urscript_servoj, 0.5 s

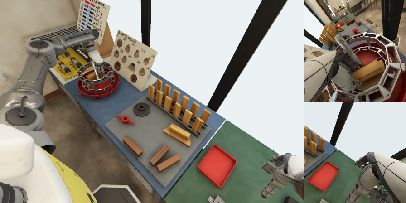R joints 69 95 -54 112 -96 67 -141, 558 -359 305, 0 0 -100, 100 0 0, 104, tips 9 -10 133, 25 112 135, 7 113 135, -11 113 131. L joints 58 79 -69 50 127 -90 -100, 527 676 99, -11 13 -98, -12 98 15, 25, tips 15 -29 134, 26 -70 135, 7 -71 135, -11 -46 60. Torso joints 749. Base. Camera 211 -175 782, 47 44 -77, 71 -70 3
servoj([1.2090, 1.6591, -0.9425, 1.9542, -1.6808, 1.1629, -2.4548]) # right
rq_move(0) # right
set_thumb([0.009, -0.010, 0.133]) # right
set_index([0.025, 0.112, 0.135]) # right
set_middle([0.007, 0.113, 0.135]) # right
set_ring([-0.011, 0.113, 0.131]) # right
servoj([1.0149, 1.3809, -1.1960, 0.8735, 2.2245, -1.5737, -1.7538]) # left
rq_move(194) # left
set_thumb([0.015, -0.029, 0.134]) # left
set_index([0.026, -0.070, 0.135]) # left
set_middle([0.007, -0.071, 0.135]) # left
set_ring([-0.011, -0.046, 0.060]) # left
set_torso([0.749])
set_base([0.000, 0.000, 0.0000])

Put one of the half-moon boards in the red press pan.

servoj([1.0157, 1.3792, -1.1966, 0.8709, 2.2233, -1.5758, -1.7539]) # left
rq_move(168) # left
set_thumb([0.014, -0.023, 0.134]) # left
set_index([0.026, -0.077, 0.135]) # left
set_middle([0.007, -0.078, 0.135]) # left
set_ring([-0.011, -0.045, 0.062]) # left
set_base([0.000, 0.000, 0.0001])
